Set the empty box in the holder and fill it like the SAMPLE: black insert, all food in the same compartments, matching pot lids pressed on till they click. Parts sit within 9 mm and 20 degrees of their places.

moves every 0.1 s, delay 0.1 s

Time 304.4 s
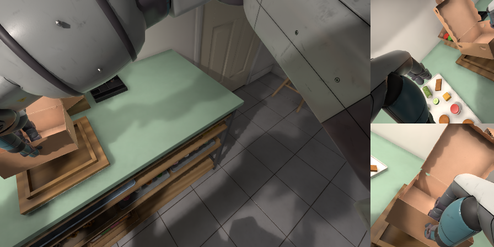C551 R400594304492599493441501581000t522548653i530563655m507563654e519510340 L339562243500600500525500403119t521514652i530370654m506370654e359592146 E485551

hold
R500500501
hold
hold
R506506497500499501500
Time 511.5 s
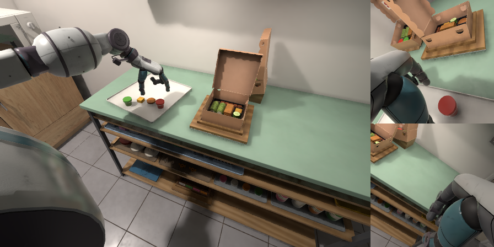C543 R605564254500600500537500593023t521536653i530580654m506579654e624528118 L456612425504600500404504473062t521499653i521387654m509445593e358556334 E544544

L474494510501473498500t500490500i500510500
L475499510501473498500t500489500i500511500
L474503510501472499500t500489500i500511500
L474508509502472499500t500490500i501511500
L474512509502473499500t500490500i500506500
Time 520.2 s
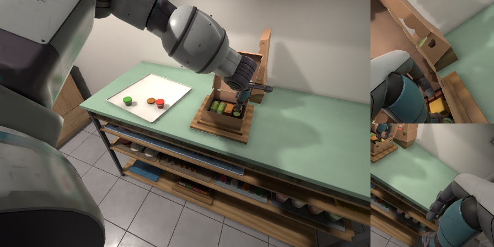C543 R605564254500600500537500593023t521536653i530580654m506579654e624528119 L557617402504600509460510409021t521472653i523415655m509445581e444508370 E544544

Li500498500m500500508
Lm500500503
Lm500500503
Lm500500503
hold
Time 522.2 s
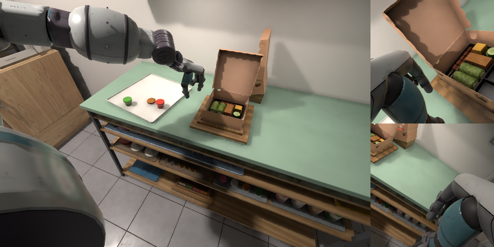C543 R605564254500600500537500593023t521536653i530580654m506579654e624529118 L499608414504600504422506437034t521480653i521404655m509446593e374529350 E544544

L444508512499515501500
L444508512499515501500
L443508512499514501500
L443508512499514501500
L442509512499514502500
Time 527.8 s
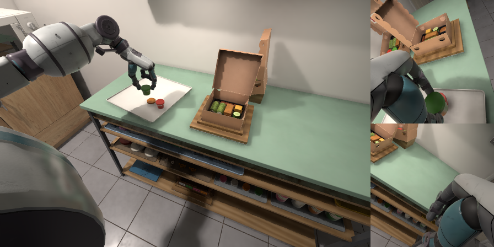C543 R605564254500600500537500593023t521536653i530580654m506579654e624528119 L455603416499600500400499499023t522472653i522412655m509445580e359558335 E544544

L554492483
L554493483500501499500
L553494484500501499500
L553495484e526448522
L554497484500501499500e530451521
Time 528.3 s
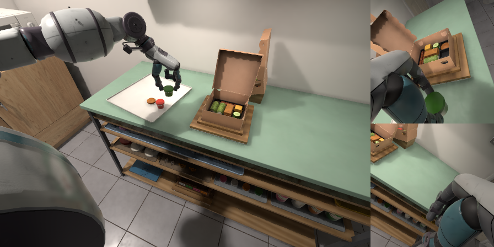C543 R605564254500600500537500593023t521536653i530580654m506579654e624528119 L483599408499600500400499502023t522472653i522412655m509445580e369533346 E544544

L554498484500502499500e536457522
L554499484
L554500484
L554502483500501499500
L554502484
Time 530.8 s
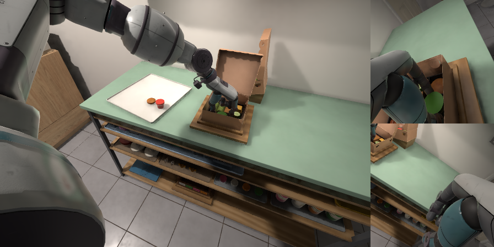C543 R605564254500600500537500593023t521536653i530580654m506579654e624528119 L536622389500600500400500507023t522473653i522412654m509445580e416511367 E544544

hold
Li500499500
Lt500501500i500499500
Lt500503500i499497500
Li500497500
Lm500501503
Li500499500m500500507
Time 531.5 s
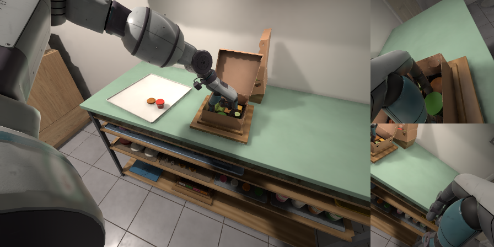C543 R605564254500600500537500593023t521536653i530580654m506579654e624528119 L536622389500600500400500507029t521476653i522408655m509445580e416511367 E544544

Lm500500507
Lm500500508
Lm500500506
Li500499500m500500505
hold
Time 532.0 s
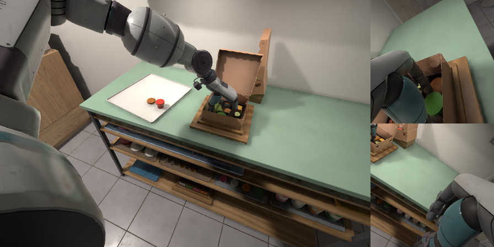C543 R605564254500600500537500593023t521536653i530580654m506579654e624528119 L536622389500600500400500507030t521477653i522407655m509446592e416511367 E544544

hold
L500488500
L499473500
L497457500
L492450502501498500500t500502500i500498500
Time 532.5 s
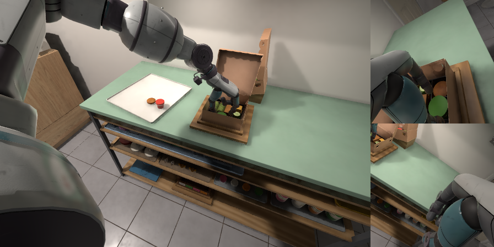C543 R605564254500600500537500593023t521536653i530580654m506579654e624528118 L535613389501600500400501507030t521477653i522407655m509446593e412508365 E544544

L479456508504493500500t500503500
L464469514506489501500e460489481
L453486520508486501500e452499479
L448497523509484501500
L446506524509483502500
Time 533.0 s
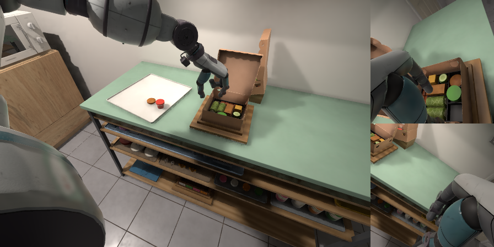C543 R605564254500600500537500593023t521536653i530580654m506579654e624529118 L518599397500599511401501487034t521479653i522405655m509446593e392503355 E544544

L447509523509482503500
L448513523510482504500e465509481
L448515523510483504500e465518482
L448517523509483505500e467527484
L449520523509484505500e473526486
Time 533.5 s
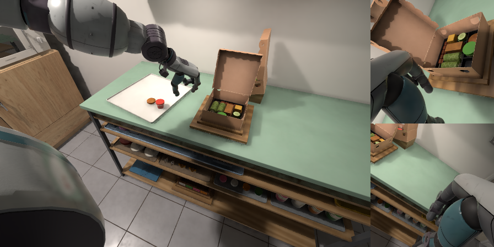C543 R605564254500600500537500593023t521536653i530580654m506579654e624529119 L491605409490596525409501459034t521479653i522405655m509446593e373512346 E544544

L450522523508484506500
L451524522508485506500
L454525520507486506500
L458524519506487506500
L467520515505490505500
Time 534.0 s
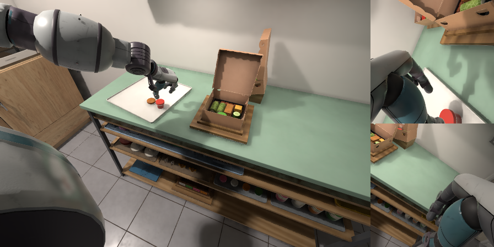C543 R605564254500600500537500593023t521536653i530580654m506579654e624529119 L467615420475592532422501438034t521479653i522405655m509446593e366516341 E544544

L477515511504493504500
L487509506
hold
hold
hold
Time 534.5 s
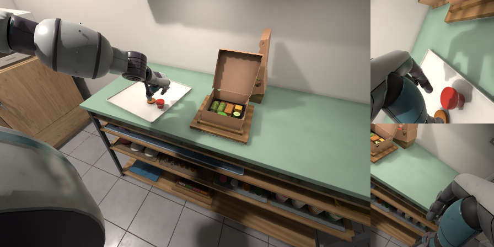C543 R605564254500600500537500593023t521536653i530580654m506579654e624528119 L461619423470590533426500433034t521479653i522405655m509446593e366517341 E544544

hold
L507505496499500500500
L513511493
L512519494
L506522498
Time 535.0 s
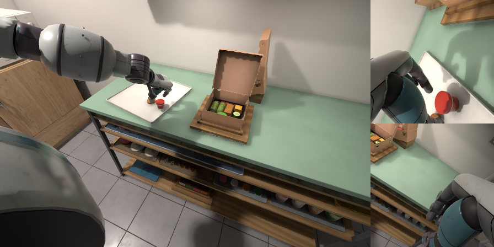C543 R605564254500600500537500593023t521536653i530580654m506579654e624528119 L464623421470590532426500433034t521479653i522405655m509446593e366525342 E544544

L502520500
L500514499
L500507499
hold
hold
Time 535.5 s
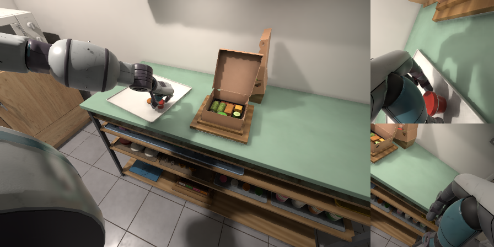C543 R605564254500600500537500593023t521536653i530580654m506579654e624528119 L465630421470590532426500433034t521479653i522405655m509446593e365532343 E544544

Lt500498500i500501500
Lt500495500i500505500
hold
Lt500496500i500505500
Lt500497500i500505500
Lt500497500i501505500
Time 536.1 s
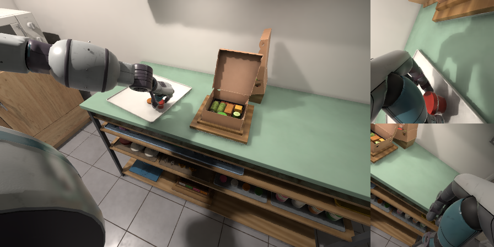C543 R605564254500600500537500593023t521536653i530580654m506579654e624528119 L465630421470590533426500433025t521474653i522411655m509446593e365532343 E544544

Lt500497500i501505500
Lt500496500i501505500
Lt500501500i499500500
Lt500498499i500502499m500500499
Lt500495499i500505499m500500496
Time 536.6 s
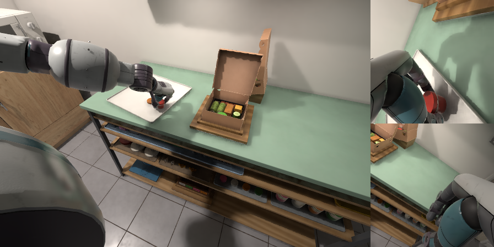C543 R605564254500600500537500593023t521536653i530580654m506579654e624528119 L465630421470590533426500433022t521473653i523415655m509446593e365532343 E544544

hold
Lm500500496
Lt501495499i501505499m500500496
Lm500500496
Lm500500496
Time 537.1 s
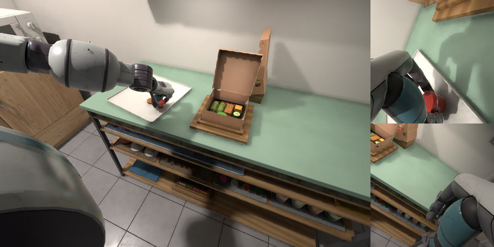C543 R605564254500600500537500593023t521536653i530580654m506579654e624528119 L465630421470590533426500433019t522471653i523417654m509445586e365532343 E544544

L500494500t500495500i500505499m500500496
L500484500m500500496
L505470498500498500500
L512459495500494500500m500499498
L517462493499492500500
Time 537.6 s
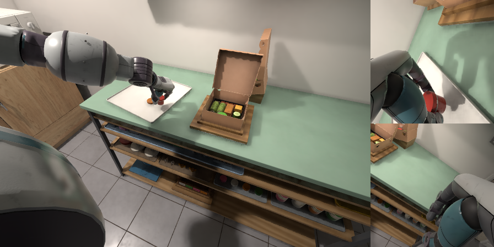C543 R605564254500600500537500593023t521536653i530580654m506579654e624528119 L467619420470590532428500430019t522471653i523417654m509445580e366527343 E544544

L517475494499492500500e501534505
L514488495500493500500e501560503
L511492496500493501500e503576501
L513491495500494501500e510581501
L515489495500494501500e518568504
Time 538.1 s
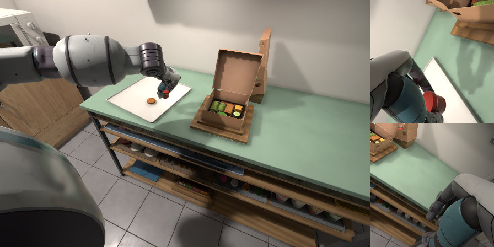C543 R605564254500600500537500593023t521536653i530580654m506579654e624528118 L474610417466590527438500422020t522471653i523417654m509444580e367554344 E544544

L517491493500493501500e525560506
L521491492500490501500
L526491491501488501500
L528491491501487501500
L532490489500484501500
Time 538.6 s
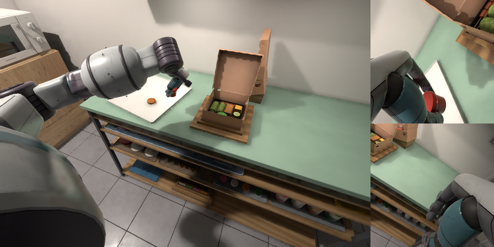C543 R605564254500600500537500593023t521536653i530580654m506579654e624528119 L484606413462590520453500412020t522471653i523417654m509444580e384581349 E544544

L539489486500480501500
L542490485500480502500e574528522
L534493489501485502500e552506519
L523495493501490502500e526481519
L515497495501493501500e509461520
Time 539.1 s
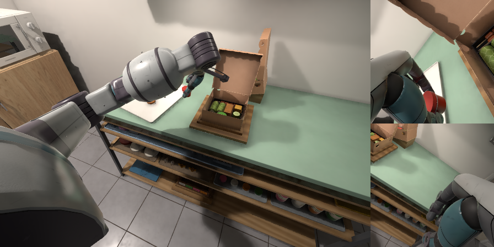C543 R605564254500600500537500593023t521536653i530580654m506579654e624528119 L500602407457590509479500402020t522471653i523417654m509444580e410588358 E544544

L513498495500493500500e503453520
L512498495499493500500e505450519
L513498495499492500500e508453517
L514498495500492499500e511458514
L515499495500492499500e514461512
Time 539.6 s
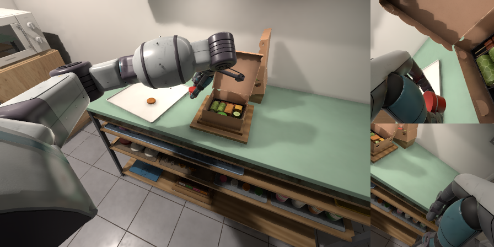C543 R605564254500600500537500593023t521536653i530580654m506579654e624528119 L507601404456590504492500400020t522471653i523417654m509444580e415565368 E544544

L516500494499492499500e517462511
L517500494499492500500e523461511
L517499494500491500500e523465509
L518499494500491500500e524470507
L521500493500490499500e529470506
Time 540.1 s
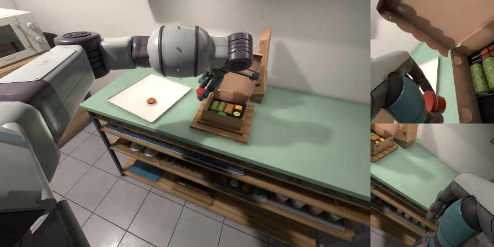C543 R605564254500600500537500593023t521536653i530580654m506579654e624528119 L515602401456590497507500400020t522471653i523417654m509444580e426548373 E544544

L529504489499487500500e542465506
L532504488500485500500e548465504
Re500501500 L528503490500487500500e541474502
L518503494500492500500e526487500
Re500504500 L508502497500496500500e512496500
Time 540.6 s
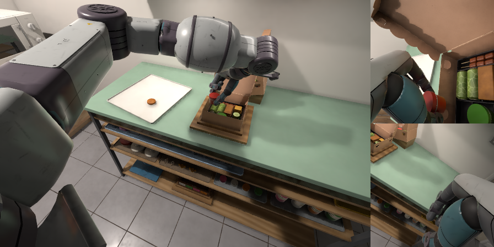C543 R605565254499600500537500593023t521536653i530580654m506579654e624529119 L528605396457590488527500404019t522470653i523417654m509444580e445535375 E544544

hold
hold
hold
hold
L500501500
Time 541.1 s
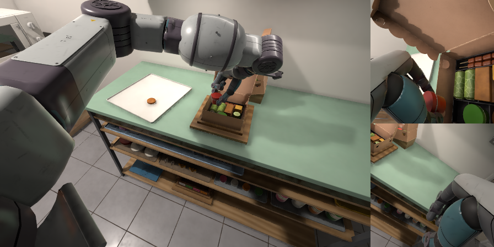C543 R605564254500600500537500593023t521536653i530580654m506579654e624529119 L529604396458590488528500404019t522470653i523417654m509444580e446534374 E544544

hold
L500501500
L500501500
hold
hold
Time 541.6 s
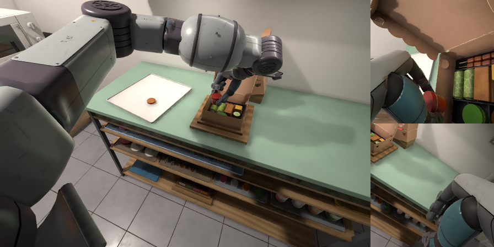C543 R605564254500600500537500593023t521536653i530580654m506579654e624529119 L529604396458590488528500404019t522470653i523417654m509444580e446534374 E544544

L497512497e500495500
L495525495e503487499
L494535494e505487499
L496535496e507488499
L496533497e506499500
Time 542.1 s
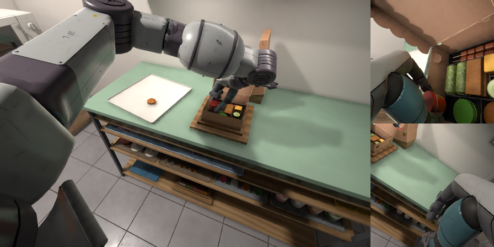C543 R605564254500600500537500593023t521536653i530580654m506579654e624529119 L527617393457590488528500404019t522470653i523417654m509444580e449530374 E544544

L499520500t500496499i501504499e503501500
L500510501t500499500i500501500
L500503500t500501500i500499500
hold
Lt500501500i500499500
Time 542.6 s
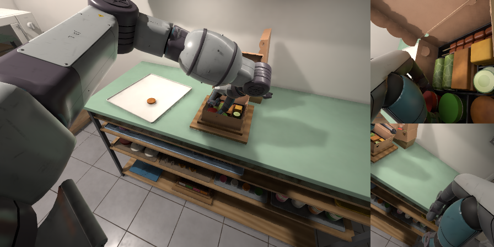C543 R605564254500600500537500593023t521536653i530580654m506579654e624529119 L527622393458590487528500404021t522471653i523415655m509444580e450530374 E544544

L500500500t500502500
Lt500505500i500498500
Lt500509500i499492500m500501504
Lt500510500i499491500m500500507
Lt499510501i498490500m500500507
